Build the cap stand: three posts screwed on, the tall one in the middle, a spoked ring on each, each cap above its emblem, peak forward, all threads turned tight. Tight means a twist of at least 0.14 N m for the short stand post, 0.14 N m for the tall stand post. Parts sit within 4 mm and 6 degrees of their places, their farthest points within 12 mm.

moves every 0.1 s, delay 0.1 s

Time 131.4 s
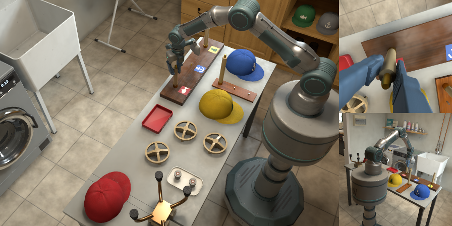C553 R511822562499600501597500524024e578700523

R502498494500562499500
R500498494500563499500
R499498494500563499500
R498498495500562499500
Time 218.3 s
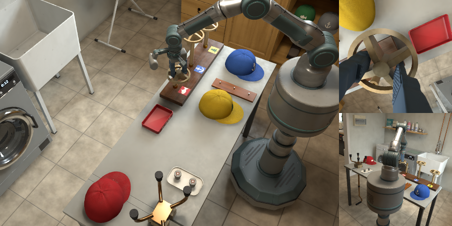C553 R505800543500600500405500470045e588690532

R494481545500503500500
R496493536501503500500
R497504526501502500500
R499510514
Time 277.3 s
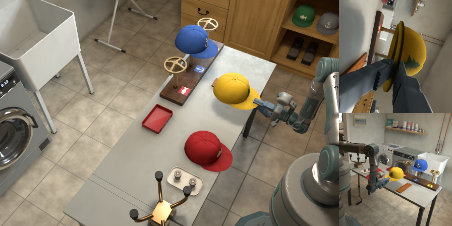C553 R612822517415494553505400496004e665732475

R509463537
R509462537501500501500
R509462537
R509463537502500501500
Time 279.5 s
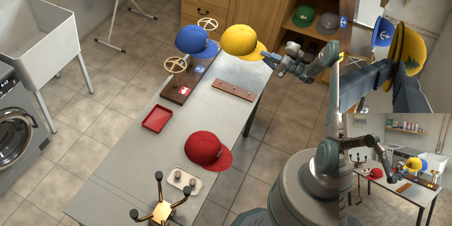C553 R619786567414490551508401494004e663715485

B551461501
B552460501
B552461501
B550463501
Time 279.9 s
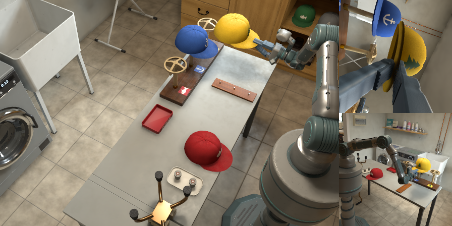C553 R613787593414490550508400494004e658714511

B545466501
B537472500
B527480500
B516488500
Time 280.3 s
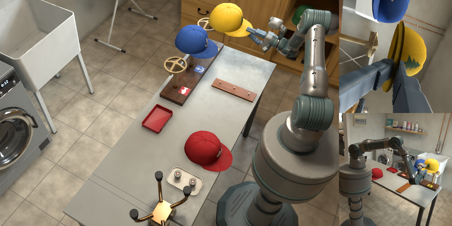C553 R608787614414490550508400494004e654714530

hold
hold
hold
hold
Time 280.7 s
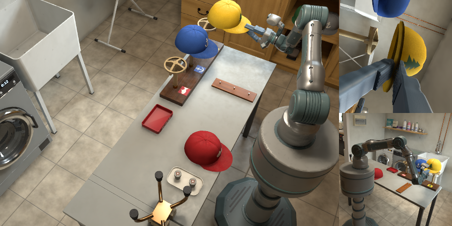C553 R608786616414490550508401494004e653714532

hold
hold
hold
R495499502
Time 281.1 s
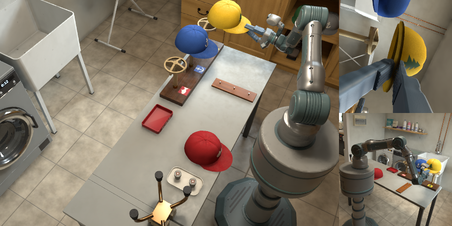C553 R608786617414490550508401494004e653714532

R488500507
R477503514
R470504520500501500500
R467509522499501500500
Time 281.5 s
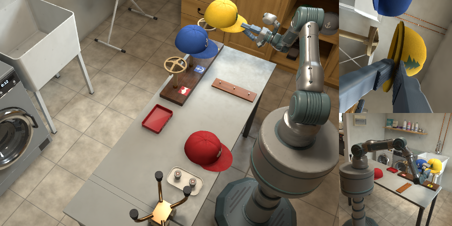C553 R599788623414490550508400494004e648718534

R470514520
R478522514
R485529509
R491533504
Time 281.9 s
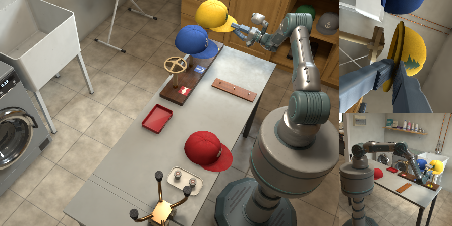C553 R590797630414491551508400495004e641729538

R493534502
R495532501
R495529501
R497521501
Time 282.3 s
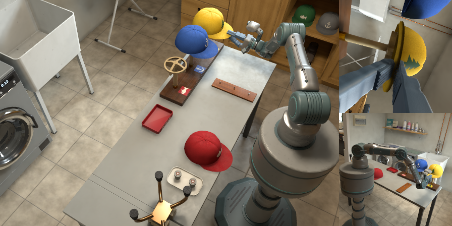C553 R587811631414491551508400495004e640743539

R498513500
R499505499
hold
hold
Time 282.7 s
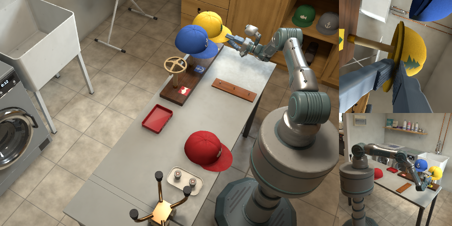C553 R586815632414491551508400495004e639747539

hold
R500499498
R500501497
R500505497
R500507497
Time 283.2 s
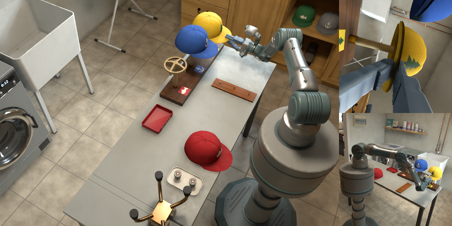C553 R586817632414491551508400495004e639748539

R500508497
R500507498
R500505498
R500503498
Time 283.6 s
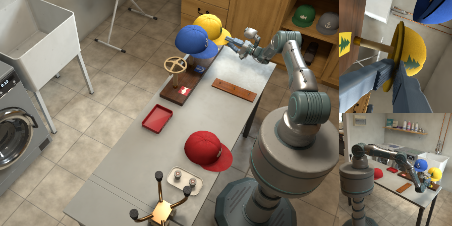C553 R586820631414491551508400495004e639752539

hold
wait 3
R500497499
R500496499
R499495499
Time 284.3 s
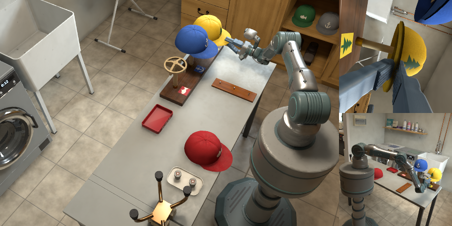C553 R586821631414491551508400495004e639752539

R499495499
R498498500
R498501500
R499502499
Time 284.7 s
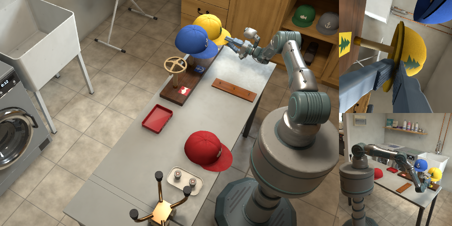C553 R585820632414491551508400495004e639753539

R500501499
hold
R500499498
hold
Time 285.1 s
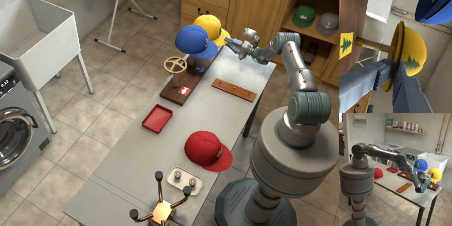C553 R585821632414491551508400495004e639754539

hold
R500498498500500500514
hold
hold
hold
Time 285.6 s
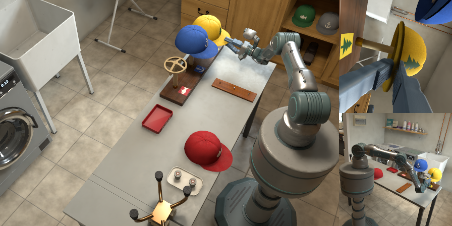C553 R585821632415491551508400495019e639754539

hold
hold
R504498496
R509497493
R518495489
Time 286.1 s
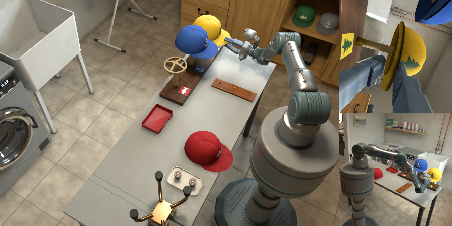C553 R587821631415491551508400495020e640753539

R524493484500500500506
R527490477
R525486470
R519483462500500500500
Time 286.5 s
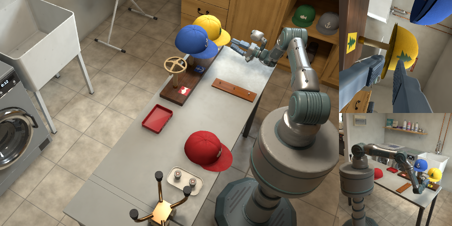C553 R597818622415491552508400495026e646744539

R511481455500500499500
R503480449500500499500
R499479446500500499500
R497480445500500500500
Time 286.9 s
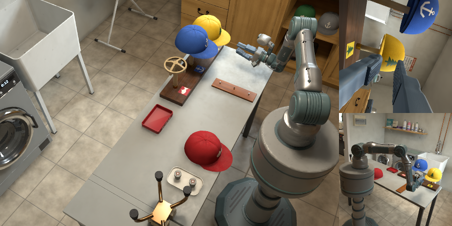C553 R600811603416492553506400496026e650727536

R498480445500500500500
R498480445500500500500
R498480446500500500500
R497482449500500500500
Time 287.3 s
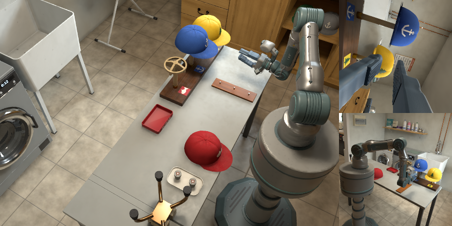C553 R599803581417493555506400496026e651714533

R498483454500500500500
R498487466
R499491478500499500500
R499496489
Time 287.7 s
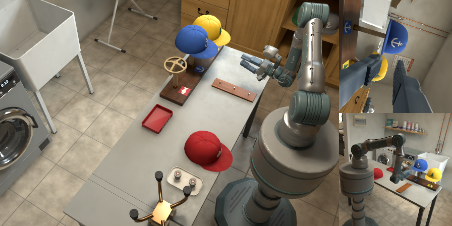C553 R598799567417494555505400497026e652708530

hold
R500499498500500500500
hold
hold
hold
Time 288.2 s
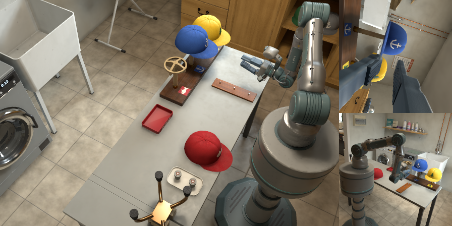C553 R598798566417494555505400497026e652708530

B498503500
B494509500
B488517500
B483524500
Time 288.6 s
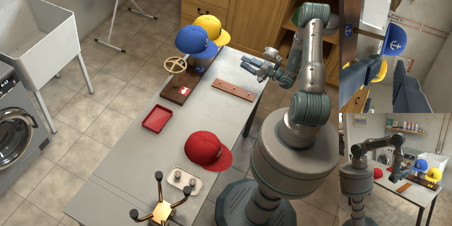C553 R597799562417494555505400497026e651708526

B479530500
B475535499
B471541499
R500499498 B468546500
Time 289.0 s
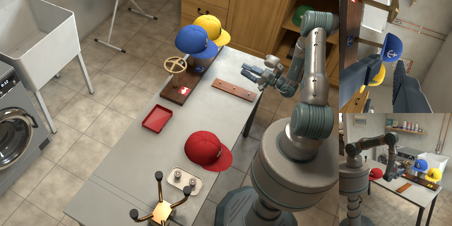C553 R596798545417494555505400497026e650708509

B465551500
B462554500
B460557499
B458559499
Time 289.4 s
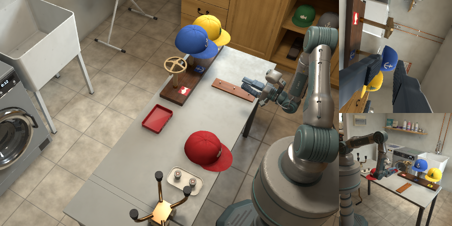C553 R593798518417494555505400497026e647708482

B457561499
B457562500
B457562500
B458561499
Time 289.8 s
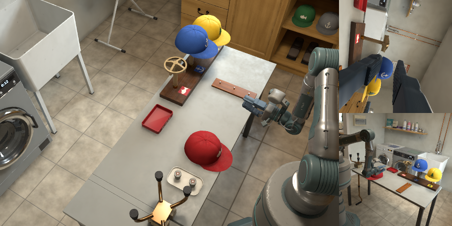C553 R589798488417494556505400497026e643708452

B459558499
B461556500
B463553500
B466549499
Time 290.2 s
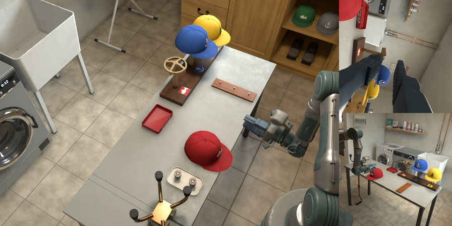C553 R586798459417494556505400497026e640708423

B469543499
B473538500
B477533500
B481527500
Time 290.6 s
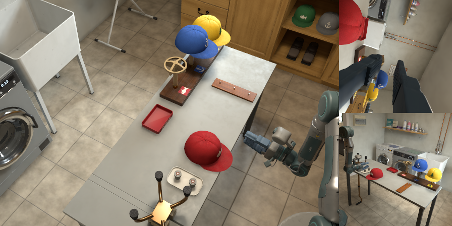C553 R584798440417494556505400497026e638708404

B486520500
B491513500
B495506500
hold
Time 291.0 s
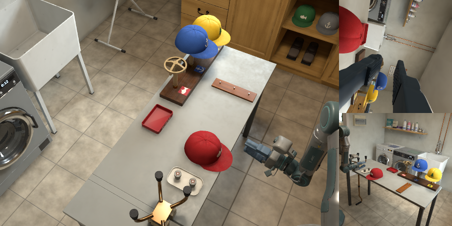C553 R583799432417494556505400497026e637708396

hold
hold
hold
hold
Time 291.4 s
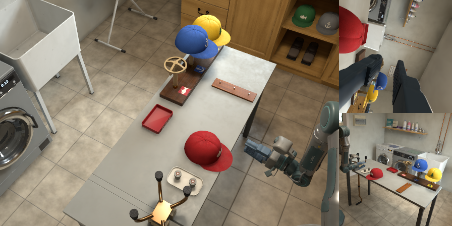C553 R584799432417494556505400497026e637708396

hold
hold
R500504498
R500511498
R501522498
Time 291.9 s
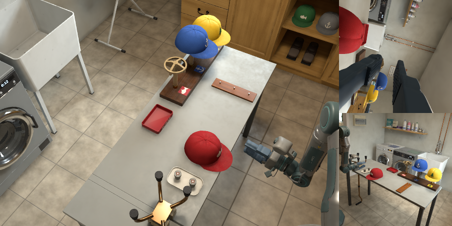C553 R584801432417494556505400497026e637710397

R502531498
R502539497
R501543497
R501545496
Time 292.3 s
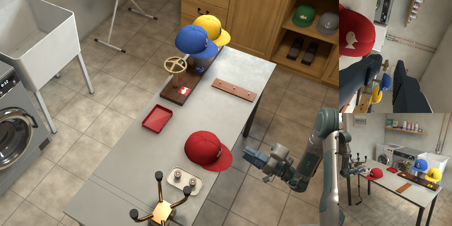C553 R584816432417494556505400497026e639726401

R502545497
R502545497500500500500
R502544497
R501541497
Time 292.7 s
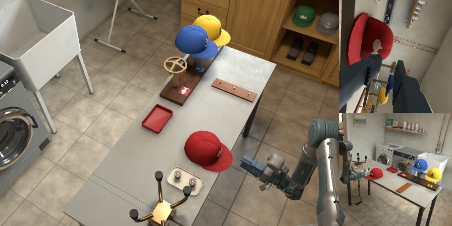C553 R585835431417493555506400496026e640746403

R501536497
R501527497
R501517498
hold
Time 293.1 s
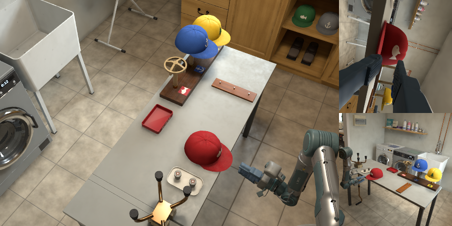C553 R585848430417493555506400496026e641758402

R500501499
hold
hold
R497500501
R494503503
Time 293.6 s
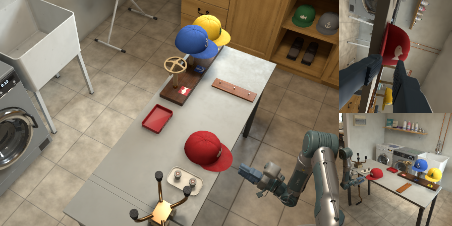C553 R585848431417494556505400497026e640759402

R489506507500499500500
R485508511
R482508513
R480508513500500499500
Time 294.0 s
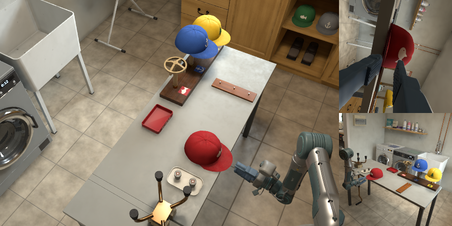C553 R579852435416493555506400497026e634762403

R479505513
R480502512
R483502509
R488503506
